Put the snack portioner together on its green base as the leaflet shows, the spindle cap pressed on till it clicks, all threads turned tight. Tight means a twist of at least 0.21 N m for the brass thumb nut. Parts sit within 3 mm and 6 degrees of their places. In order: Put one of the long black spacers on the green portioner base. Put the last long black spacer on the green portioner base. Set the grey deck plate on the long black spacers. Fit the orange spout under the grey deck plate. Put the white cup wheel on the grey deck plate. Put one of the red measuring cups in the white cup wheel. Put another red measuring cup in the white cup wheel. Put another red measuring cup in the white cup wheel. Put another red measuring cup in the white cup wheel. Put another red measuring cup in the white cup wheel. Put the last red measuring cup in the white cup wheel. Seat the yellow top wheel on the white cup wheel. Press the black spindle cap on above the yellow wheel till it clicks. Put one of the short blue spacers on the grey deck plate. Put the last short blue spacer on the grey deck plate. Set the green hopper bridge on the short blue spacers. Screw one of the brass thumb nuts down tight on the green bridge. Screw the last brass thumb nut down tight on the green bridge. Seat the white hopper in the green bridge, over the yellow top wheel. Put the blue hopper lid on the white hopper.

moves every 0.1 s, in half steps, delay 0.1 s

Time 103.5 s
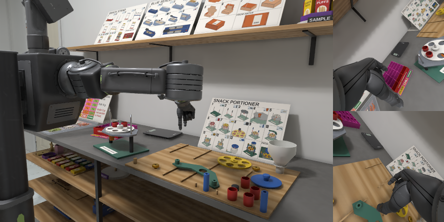C510 R521560496500600500537500593037t512505605i513573606m506537562r492534555l482533550e506512397 L381525596500600500419500442054t513506604i512415605m505464562r492466555l482468550e299498546

R600530410498508498500e466528449
R599532412
R597534414500504500500
R595538414500504500500
R593540416
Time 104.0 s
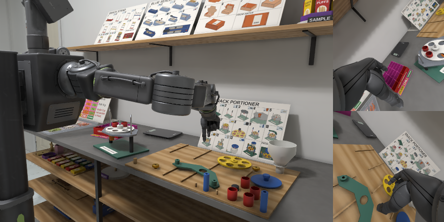C510 R542568477499600500541500591037t512505605i513573606m506537562r492534555l482533550e500517389 L381525596500600500419500442054t513506604i512415605m505464562r492466555l482468550e299498547

R591544418
R587550420
R583556427
R575568433
R564574443e530484539
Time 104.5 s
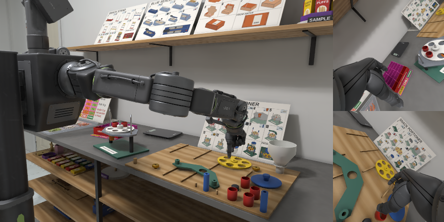C510 R562578461499600500542500591037t512505605i513573606m506537562r492534555l482533550e502516391 L381525596500600500419500442054t513506604i512415605m505464562r492466555l482468550e299498547

R544574458e530482541
R527564475e526486541
R512542488
hold
hold
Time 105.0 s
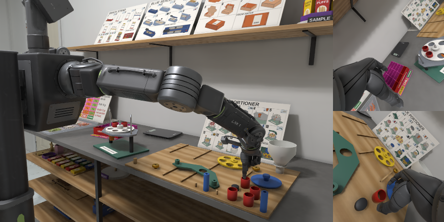C510 R570592454499600500542500591037t512505605i513573606m506537562r492534555l482533550e506514398 L381525596500600500419500442054t513506604i512415605m505464562r492466555l482468550e299498547

hold
hold
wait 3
R496498502
R494498502
hold
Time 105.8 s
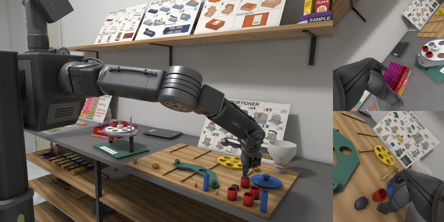C510 R570592454500600500542500591037t512505605i513573606m506537562r492534555l482533550e506514398 L381525596500600500419500442054t513506604i512415605m505464562r492466555l482468550e299498547

hold
R498498498
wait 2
R500512498t500504500i500497500
R500524498
R500532498t500504500
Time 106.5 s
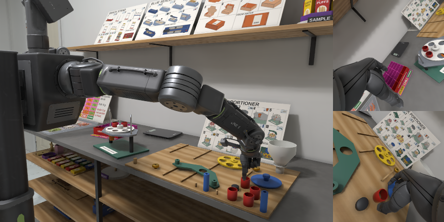C510 R570594454500600500542500591033t512508605i513571606m506537562r492534555l482533550e507514399 L381525596500600500419500442054t513506604i512415605m505464562r492466555l482468550e299498547

R500528498500500498500t500504500i500497500
R498518498t500504500i500497500
R498508498t500504500i500497500
Rt500504500i500495500
Rt500504500
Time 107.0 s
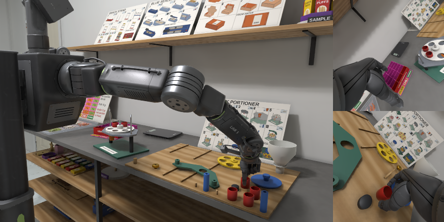C510 R570598454501600500542500591024t513514605i513565606m506537562r492534555l482533550e508514401 L381525596500600500419500442054t513506604i512415605m505464562r492466555l482468550e299498546

Rt500504500i500495500
Rt500504500i500493500
Rt500504500i500493500
Rt500504500i500493500
Rt500501500i500496499
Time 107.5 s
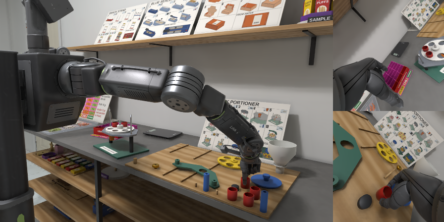C510 R570598454501600500542500591017t513518605i512559606m506537562r492534555l482533550e508514401 L381525596500600500419500442054t513506604i512415605m505464562r492466555l482468550e299498546

Rt500506499i501492498
Rt501511498i502489497m500500497r500500497l500500498
Rt501512497
Rt501513497i501488497
Rm500500497r500500498l500500498
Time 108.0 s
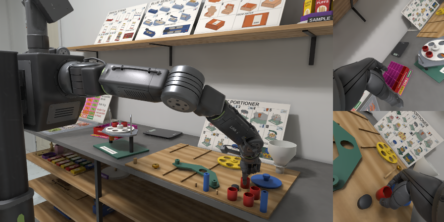C510 R570598454501600500542500591016t513519604i513557606m506537559r492534552l482533548e508514401 L381525596500600500419500442054t513506604i512415605m505464562r492466555l482468550e299498547

R496486500t501511498r500500498
R494466502m500500497r500500498l501500498
R482442513
R465422529500500502500m500500498r499500498l500501498
R444414550500500500500
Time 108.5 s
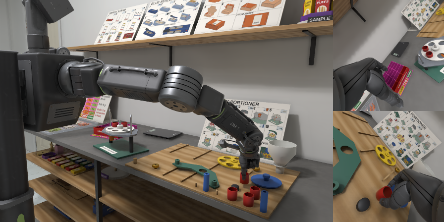C510 R567590456500600500542500591016t513518605i512557605m506537555r492534550l483534545e505514396 L381525596500600500419500442054t513506604i512415605m505464562r492466555l482468550e299498546

R427418569m500500498r500501498l500500498
R415430579
R407442588m500501498r500501499l500501499
R404450590
R400456592
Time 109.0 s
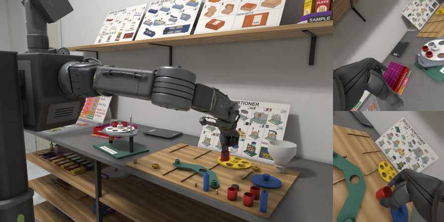C510 R548575474501600500542500591017t513518605i512557605m506538552r492535548l482535543e502513391 L381525596500600500419500442054t513506604i512415605m505464562r492466555l482468550e299498547

R400460592
R400464592t500512497r500501499
R400466592
R400468592
R400468594
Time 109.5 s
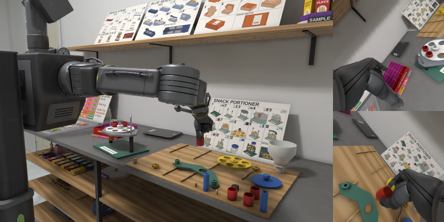C510 R527567494501600500542500591016t512519604i512557605m506538552r492536547l482535543e507511398 L381525596500600500419500442054t513506604i512415605m505464562r492466555l482468550e299498547

R400468594
R400468592
R398468592e534480603 Le500500500
R398468592e530474611
R400468592
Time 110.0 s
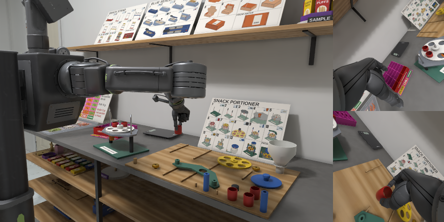C510 R507562512501600500542500591016t512519604i512557605m506538552r492536547l482535543e514508418 L381525596500600500419500442054t513506604i512415605m505464562r492466555l482468550e299498546

R402470592
R402472590e505472634
R402476590e495470636
R402478590e484470639
R402482590e473476637
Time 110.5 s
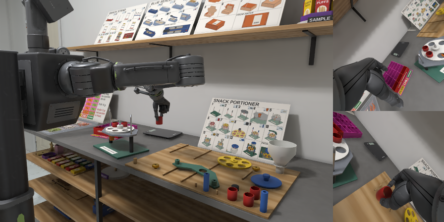C510 R486556532501600500542500591016t512519604i512557605m506538552r492536547l482535543e515502446 L381525596500600500419500442054t513506604i512415605m505464562r492466555l482468550e299498546

R403484588e463482634
R403490586e455484628
R405494586e445478622
R407504584e435468617
R409514584e428478611
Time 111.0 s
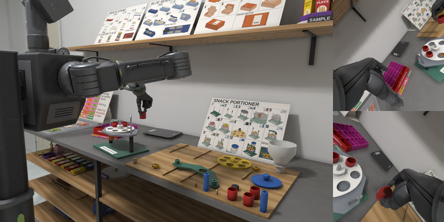C510 R466555551500600499542501591016t512519604i512557605m506538552r492536547l482535543e505497473 L381525596500600500419500441054t513506604i512415605m505464562r492466555l482468550e299498546

R415530577e430502601
R427548569e434524589
R444562550
R465566531
R484552513
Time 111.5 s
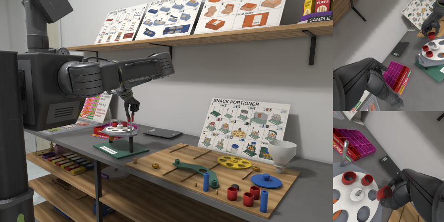C510 R450564565501600499542500591016t512519604i512557605m506538552r492536547l482535543e491500490 L380525596500600500419500442054t513506604i512415605m505464562r492466555l482468550e299498546

R496532502
hold
hold
hold
hold
hold
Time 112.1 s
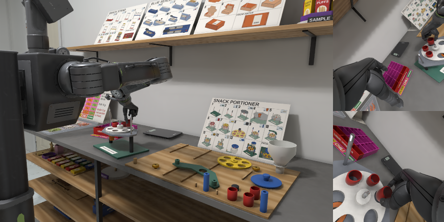C510 R450569566500600500542500591016t512519604i512557605m506538552r492536547l482535543e491503491 L380525596500600500419500442054t513506604i512415605m505464562r492466555l482468550e299498546

hold
R504498494
hold
R504498496
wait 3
R502508498498500500500
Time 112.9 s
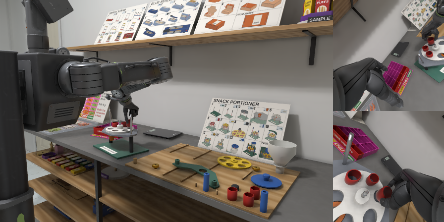C510 R450568566500600500542500591016t512519604i512557605m506538552r492536547l482535543e491503491 L380525596500600500419500442054t513506604i512415605m505464562r492466555l482468550e299498546

R502518500
R500526500
R500526498
R500520496
hold
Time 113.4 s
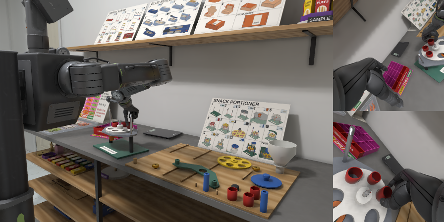C510 R450573566500600499542501591016t512519604i512557605m506538552r492536547l482535543e490506492 L380525596500600500419500442054t513506604i512415605m505464562r492466555l482468550e299498546

hold
hold
R500498498t501509498i502491498
R500496498t500503500i500497500
Rt500499500i500501500
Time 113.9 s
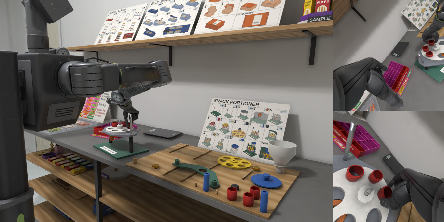C510 R450574566500600499542501591017t512518604i512558606m506538552r492536547l482535543e490506492 L380525596500600500419500442054t513506604i512415605m505464562r492466555l482468550e299498546

Rt500499500i500501500
Rt500498500i500502500
R502494498t500498500i500502500
R502478498t500495500i500507500m500500502r500499501l500499501
R502454498t500490500i500511500m500499505r500498503l500500502e502472496
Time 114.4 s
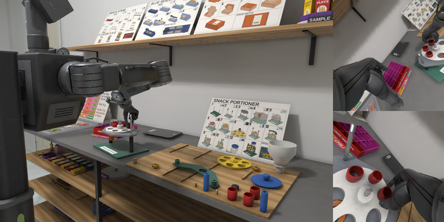C510 R450572566500600499542501591023t512515604i512562606m506538553r492535547l482535543e491505492 L381525596500600500419500442054t513506604i512415605m505464562r492466555l482468550e299498546

R500420496t500490500i500511499r500499505l500499503e502450492
R502394494m500500505e503438486
R511382482t501498500m499500505r500500502l501498503e511424472
R527388463r500500502l501499503e518416455
R549428434m500500503l501499502e539436432
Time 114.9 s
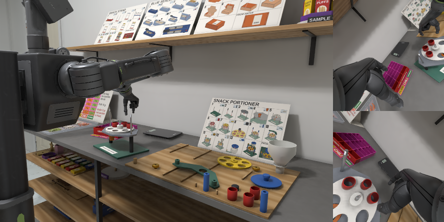C510 R452552564500600499542500591037t513506605i512573605m505537561r492534552l482533548e492492487 L380525596500600500419500442054t513506604i512415605m505464562r492466555l482468550e299498546

R568470409r500500502e560470411
R580506393r500500502l500500501e570498399
R584524389l500500501e570514391
R584532387l500500501e563524385
R582534387e557528378
